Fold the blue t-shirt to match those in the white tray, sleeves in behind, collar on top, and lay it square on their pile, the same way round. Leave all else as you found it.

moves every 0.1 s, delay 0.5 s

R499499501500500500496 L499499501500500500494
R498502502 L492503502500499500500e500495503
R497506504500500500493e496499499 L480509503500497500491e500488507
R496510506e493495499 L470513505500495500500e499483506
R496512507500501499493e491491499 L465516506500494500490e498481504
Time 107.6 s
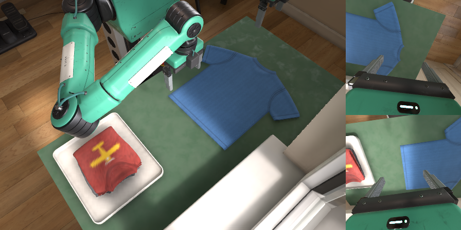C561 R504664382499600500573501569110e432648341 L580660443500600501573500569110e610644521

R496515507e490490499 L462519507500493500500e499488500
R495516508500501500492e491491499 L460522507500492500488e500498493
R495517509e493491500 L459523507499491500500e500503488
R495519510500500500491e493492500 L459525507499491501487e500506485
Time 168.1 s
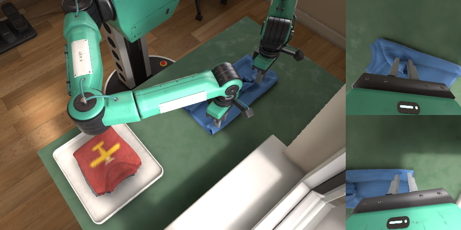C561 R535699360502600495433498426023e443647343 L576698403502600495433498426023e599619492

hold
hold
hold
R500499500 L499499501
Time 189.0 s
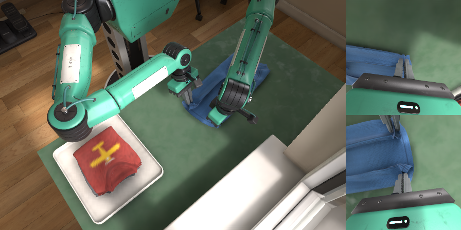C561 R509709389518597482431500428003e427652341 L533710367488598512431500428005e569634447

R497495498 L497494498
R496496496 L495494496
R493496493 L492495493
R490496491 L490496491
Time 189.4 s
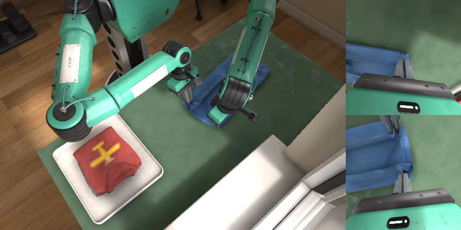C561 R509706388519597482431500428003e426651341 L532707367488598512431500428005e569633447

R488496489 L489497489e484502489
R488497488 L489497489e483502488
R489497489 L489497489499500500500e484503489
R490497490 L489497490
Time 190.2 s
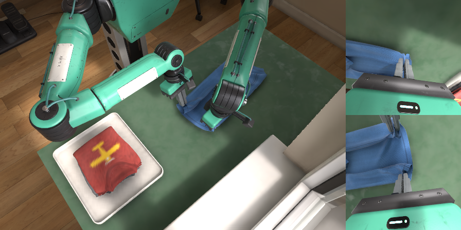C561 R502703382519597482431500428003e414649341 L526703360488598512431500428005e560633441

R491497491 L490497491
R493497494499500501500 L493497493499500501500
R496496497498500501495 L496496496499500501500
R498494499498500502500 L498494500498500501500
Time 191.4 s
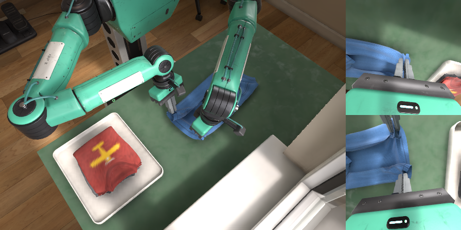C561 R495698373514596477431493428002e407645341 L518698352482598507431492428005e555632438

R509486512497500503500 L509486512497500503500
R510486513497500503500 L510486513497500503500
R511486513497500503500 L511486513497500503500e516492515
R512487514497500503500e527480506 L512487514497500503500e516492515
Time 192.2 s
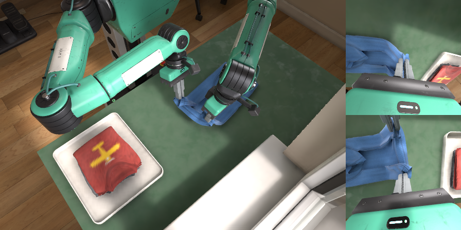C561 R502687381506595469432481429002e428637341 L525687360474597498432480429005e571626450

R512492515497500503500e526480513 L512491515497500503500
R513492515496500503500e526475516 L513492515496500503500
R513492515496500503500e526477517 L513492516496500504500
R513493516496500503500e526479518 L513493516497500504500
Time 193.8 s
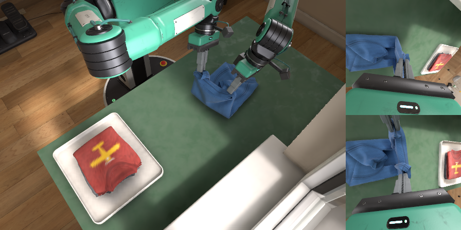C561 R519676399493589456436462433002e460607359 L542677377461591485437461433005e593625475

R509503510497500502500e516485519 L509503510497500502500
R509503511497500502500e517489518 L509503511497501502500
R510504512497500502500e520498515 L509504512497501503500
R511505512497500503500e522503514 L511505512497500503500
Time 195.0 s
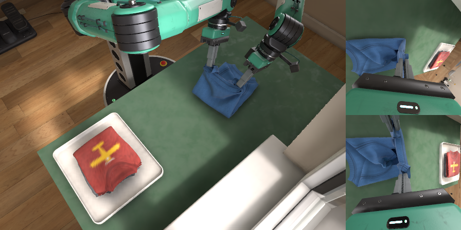C561 R529682409485583447440449438002e481602376 L553682388453585476440450438005e603634492

R511514513496500503500 L511514513497500503500
R510514512496499503500 L510513512497500503500
R509512510496499503500 L509512510496500503500e503512515
R507512509497500503500 L508512509497500503500
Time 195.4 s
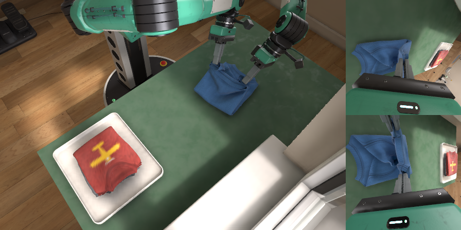C561 R536687416480579442443443441002e491604387 L559687394449581471443443441005e607641502

R506511509497500502500 L506511508497500503500
R506510507497500502500 L506510507497500502500
R505509506498500502500 L505509507498500502500
R504508505498500502500 L504508505498500502500
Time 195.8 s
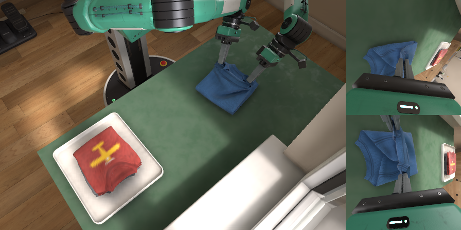C561 R541693421477575438446437444002e499609395 L565693399445577467446437444005e609647510

R503506504498500502500 L503507504498500502500
R502506504498500501500 L502506504498500501500
R501505503498500501500 L502504503498500501500
R500502502 L501502501
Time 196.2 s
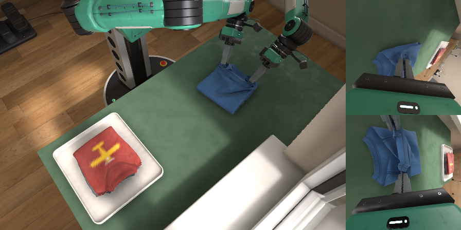C561 R545698424473571435449432447002e505614401 L568698403442573464449432447005e609652516

hold
L498499500
R499499500
hold
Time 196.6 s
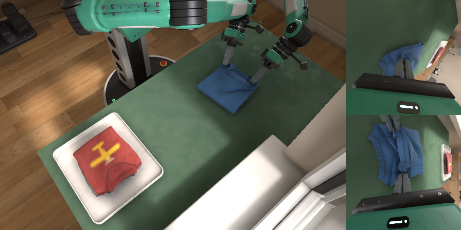C561 R546701426472568433451430449002e507617405 L570702404440570462450430449005e609655518

R499499500500500500514 L499499500500500500509
R499499500500500500512
hold
hold
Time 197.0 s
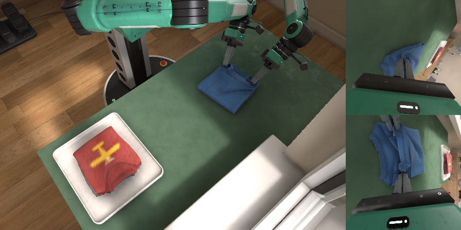C561 R547702426471568432451429450002e507617405 L570702405439570461451429449005e609656519

hold
hold
hold
R500499501502500499500 L500499502502500499503
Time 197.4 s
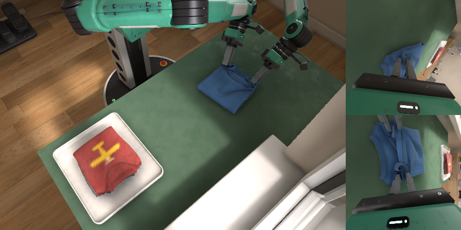C561 R547702426471568432451429449014e508617405 L570702405439569461451429449014e609656518

R502498503504500497503 L502498504504500497500
R502497504505500496500 L503497504505500496500
R502497505505500495500 L503496504505500495500e500489495
R503496505505500495500 L503496505505500495500e501487495
R504495505506500494500 L503494506506500495500
R504494505507500494500 L503494506507500494500
R504491505507500494500 L504490504507500493500
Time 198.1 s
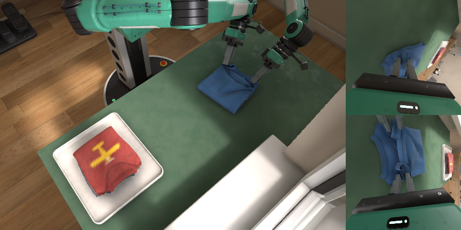C561 R548702427473571435449432447017e507616403 L571702406441572464449432447017e610654518

R502491504507500494500 L502491504507500493500
R501490503507500493500 L501491503507500494500
R499489501507500493500 L499490501507500494500
R497489498507500494497 L497489498507500493497
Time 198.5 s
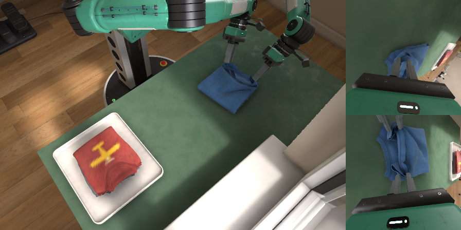C561 R550700429479578441444441442017e504615400 L573700408447579470444441442017e610648516

R494489495507500494500 L494488495507500493500
R492489492507500493495 L492488493507500493500e495483478
R491490491507500493500 L490490491507500494500e494483476
R489493490507500494500 L489492490507500494497e493485475
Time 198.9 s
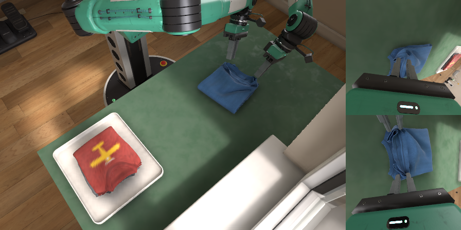C561 R551696431487585449439453436017e500612394 L574697409455587478439453436017e609642513

R489496489507500494500 L489496489507501494500e491488472
R488498488506500494500 L489498488506501494500
R487500487506500495500 L486500487506500494500
R486501486506500495503 L485501486506500494500
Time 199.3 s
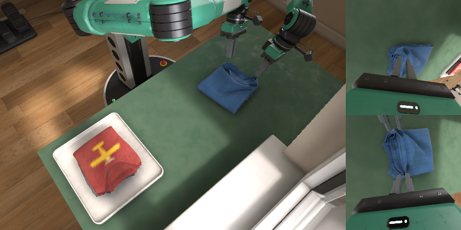C561 R549692428496591458435466432011e492609385 L572692407464592487435466432014e607634504

R484503484506500494500 L483503484506500494500
R483505483506500494495 L483504483506500494503
R487504487504500496500 L487503488504500496500
R494501495502500499500 L494501495502500498495
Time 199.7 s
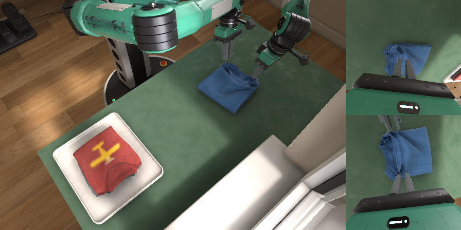C561 R544691424504594467432479429011e483609374 L568691402472596497432478430011e602630493

R499499501
hold
hold
hold
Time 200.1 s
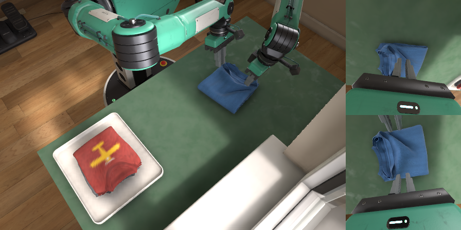C561 R538693417512596476431491428007e472611364 L561692395481598505431490429014e597628481

hold
hold
R499499500
R499499499
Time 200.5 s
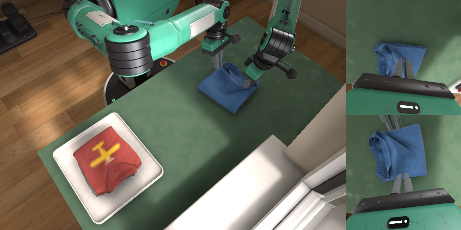C561 R537693416513596476431491428007e471612363 L560693395482598506431492429008e596628480

hold
hold
R500503499499500499500e502499502 L497502503500500501503
R502506498498500499500 L495506505500500501503
R503507498497499498500 L495508506500500502497e502504502
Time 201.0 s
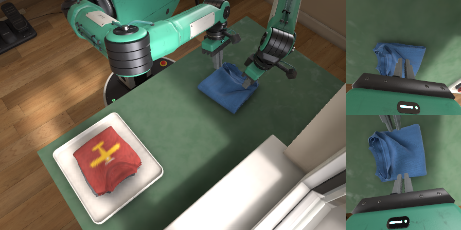C561 R537693416512596476431491428007e471612363 L560693395482598506431492429008e596628480

R504508498497499498500 L495508506500500502500
R504509497497500498500 L494508506500500502500
R505509498496500498500 L494509506501500502500
R505508499496499498500 L495509507501500503500
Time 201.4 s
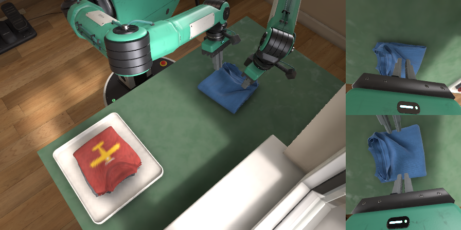C561 R538694415513596475431491428007e472611364 L560694396481598506431491429011e597629481

R505508500496499498500 L496508507500500503500
R505507501496500498500 L497507506500500503500
R505505502496500498500 L499505505501500503500
R504503504496500499500 L501504505500500503500
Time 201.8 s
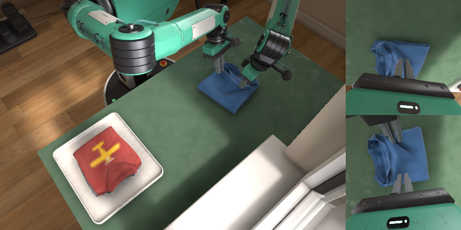C561 R540698414516594470431489428007e474612365 L557698398478597507431489428007e598631482

R505502507 L504502506
R507501510499500500500 L508501509499500501500
R509501512499500501500 L511501510499500501500e505501512
R510501512498500501500 L512501511499500501500
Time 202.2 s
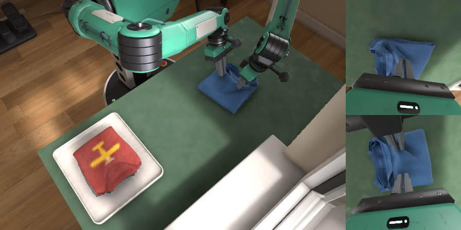C561 R542701414519592465431487428007e478613368 L557701400473596508432486428007e600634484

R510501512 L512500511499500501500
R509502512499500501500 L511502511499500501500
R508502512499500501497 L511502510498500501500
R508503511 L510503509
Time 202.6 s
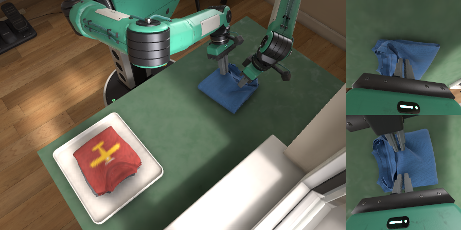C561 R546703418518591462431484429007e484614372 L560703404471595507432484428007e602635489

R507503511499500501508 L510503508499500501500
R506503509499500501500 L509503507
R506503508 L508503506499500501500e502500508
R505503506499500500500 L506502505e501500504
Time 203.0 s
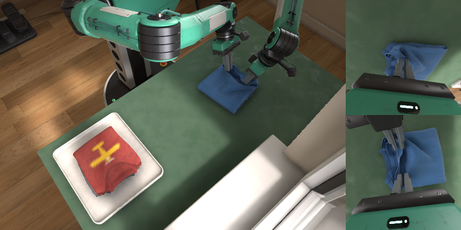C561 R550704423516590460432481429000e490615378 L566704408469595505432481429007e604637495

R503502506 L505502504
R503501505 L504502504
R502501504 L503502503
R501502503 L502501502
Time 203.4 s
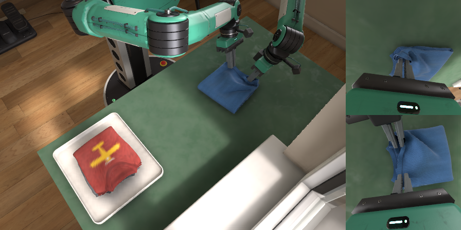C561 R554705427515590459432480430006e494617382 L570705411467594503433479429007e606638500

R501502503 L502501502
hold
hold
hold
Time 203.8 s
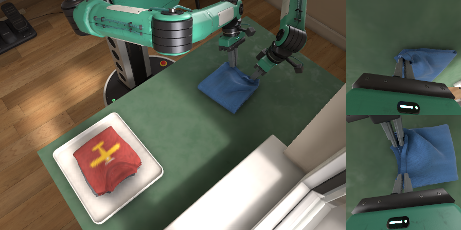C561 R556706429515590459432479430006e496618384 L573707413467594503433479429007e607639502

hold
hold
hold
L498498499
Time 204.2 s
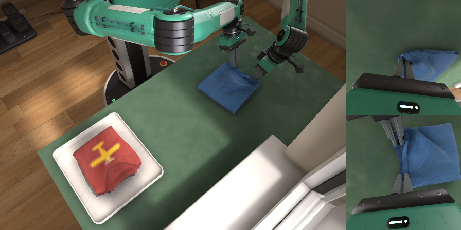C561 R556707430515590459432479430006e497619385 L573707413467594503433479429007e607639502

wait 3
R499495500501500500500 L499495501500500499500
R500490501502500500503 L500491501501500498503
R500487501502500499500 L499487501501500498500
R499487501502500499500e495493497 L499487501501500498500
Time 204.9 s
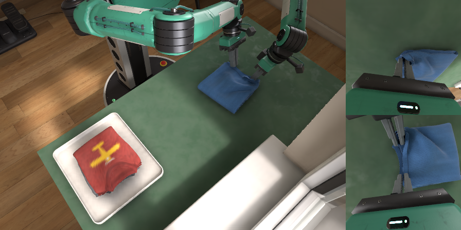C561 R556707430515590459432479430006e497619385 L573707413467594503433479429007e607639502

R499487500503500500500 L499487501501500498500
R499487500504500500506 L499487500502500497505
R496488498504500499500 L497488497503500496500
R492490495505500498505 L493490493503500496505
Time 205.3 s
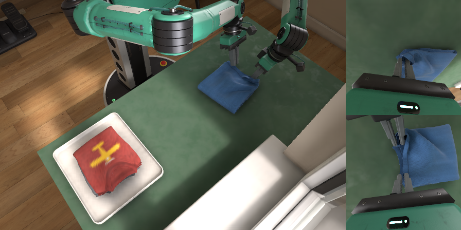C561 R557704430515591461432481429008e496617384 L573704413469595504432481429009e606637502

R484491488506500497500 L487491486504500495500e491488475
R477491481507500497506 L482491478504500494506e487487466
R471491475507500497500 L476491471504500494500e483489459
R468492473507500497505 L473493468504500494505e479491455
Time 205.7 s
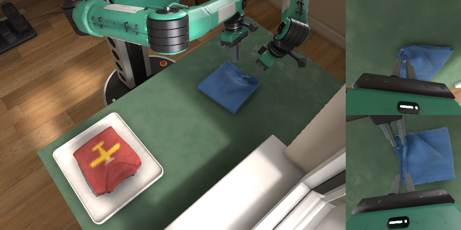C561 R556699430516592465432485428014e493615381 L573699413473596506432485429014e606634500

R468494474507500497500 L474495469505500494500
R471497476507500498500 L477497472504500494500
R475500479506500498500 L480499476503500495500
R479501483505500497503 L482501481503499495503
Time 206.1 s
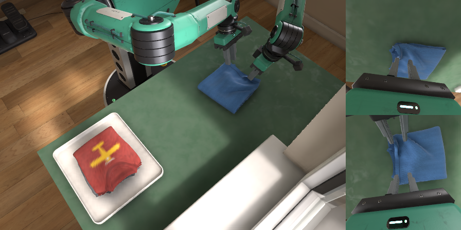C561 R547695422520595474431495427025e480614369 L566695404481597512431495428025e600628487

R481503485504500497500e467508482 L484503483503499495500e480499471
R482505486504499498500e469508484 L486505484503500495500e479499473
R484506487504499498500 L488506486503500496500
R486507488504499498500 L488506487503499496500
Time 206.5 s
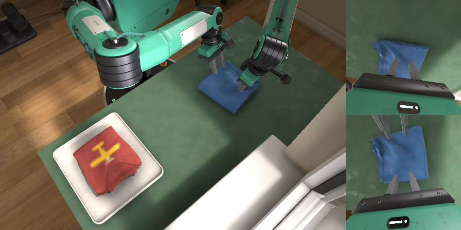C561 R535694412525596484432505427030e461616356 L556694392489598518431505428030e590626471

R489507490504499498500 L490507489503499496500
R490507492503500498503 L491507491502500496503
R491507493503500498500 L492507493501500497500
R493506495 L494506494501500498500
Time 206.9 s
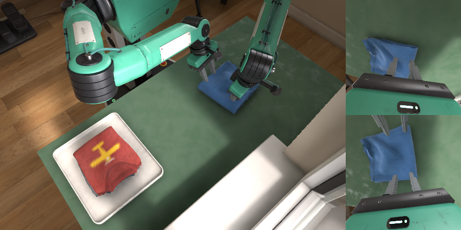C561 R527696406529595490432513427033e447620349 L550696385496597523432514428033e582626460

R496503497501500499500
L499500500500500499500
L500499502
R500499502
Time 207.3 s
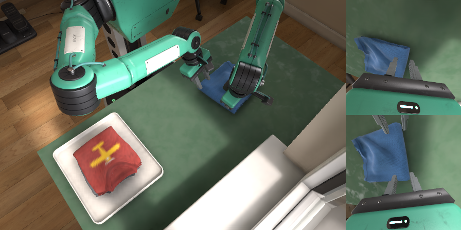C561 R523700402532595496434519428036e438625345 L546700380501597526433520428036e575628453

hold
hold
hold
hold
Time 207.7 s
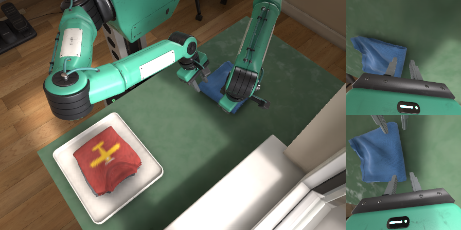C561 R522701401533594497434520428036e435626344 L545701379502596527434521428036e574629451

R501499502 L501499502
hold
L501499502
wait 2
R500502501 L500502501
R500504501 L500504501
R500506501 L500506502
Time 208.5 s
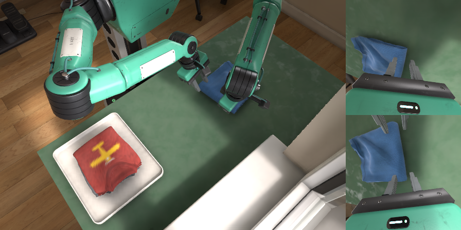C561 R522701401533594497434520428036e436626344 L545701380502596527434521428036e574629452

R500506502 L500507502e499504498
R500507502 L500508502e498503497
R501508502 L500508501
R501508501 L500508501500499501500
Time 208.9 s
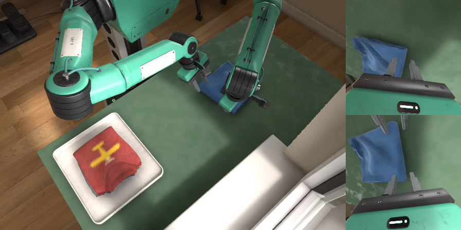C561 R522702401533594497434520428036e436627344 L545702380502596527434521428036e574629452

R500507501e502501500 L500507501
R500506502e504501501 L500506501
R500504502 L500504502
R500502501 L500502502
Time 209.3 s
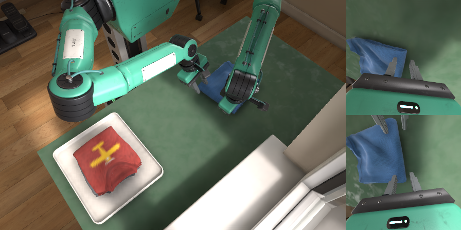C561 R522705401533594497434520428036e437629344 L545706380502596527434521428036e574630451

hold
L500500501
hold
hold
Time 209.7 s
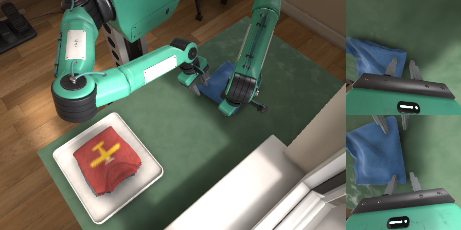C561 R522708401533594497434520428036e438629344 L545708380501596527434521428036e574632451

hold
R500500501
R500501501500500501500 L500501501500501500500
L500502502
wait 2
R500501502 L500501502
R501501502500500500496 L500502502500500500496
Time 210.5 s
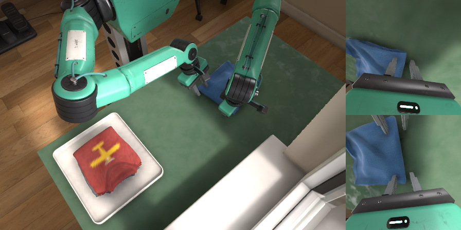C561 R522708401533594497434520428036e438630344 L546709380501596527434521428036e574633451

L501502503
R502501502500500500496 L502502504500500500493
R502501503 L502502504
R502500503500500500496 L502502503500500500495
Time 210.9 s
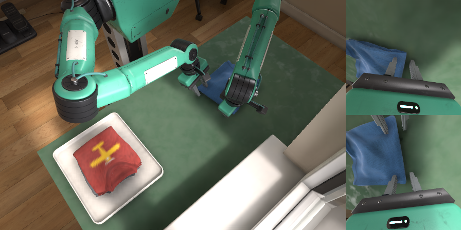C561 R522709401532595497434520428036e438630344 L545709380502596527434521428036e574633451

R502501503 L502502503
R502501503499500500496 L502502503500500500496
L503502504
R501501503500500500495 L503502504500500500495
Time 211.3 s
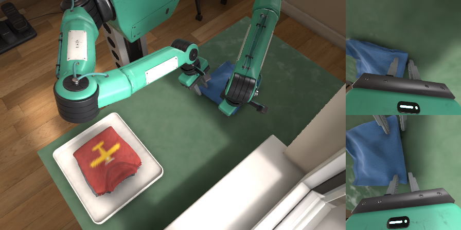C561 R523709402532595497434520428028e439630344 L546709381502596527434521428029e575633452

R502501503
R502502503500500501495 L502502503500500500494
L503502504
R501501503500500500493 L503503504500500500493
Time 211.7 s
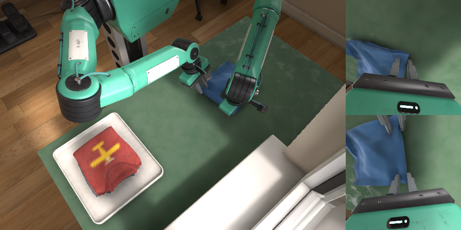C561 R523709402533594496434520428021e440630344 L547710381502596527434521428021e575633452

R502501503500500500493 L503502503500500500493
L503503503500500500495
R501502502 L502503503500500500495
L501503502
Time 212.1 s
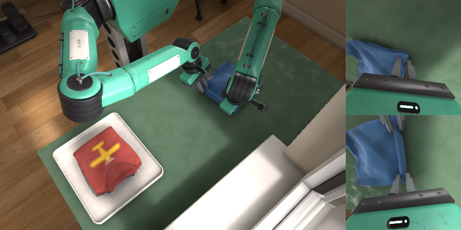C561 R524709403532595497434520428014e441630345 L547709382502596527434521428015e576633453

hold
R500501501 L501502502
hold
hold
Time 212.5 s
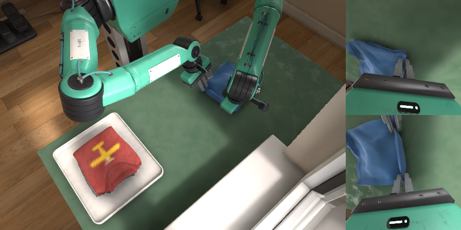C561 R524709404533595497434520428008e442630345 L548709382502596527433521429007e576632453

hold
R500498502 L501499501
R501495502 L502496502
R501492502 L502492502
R501489503 L501489502
R501487503 L501486503500499500500
R501486504 L502485504
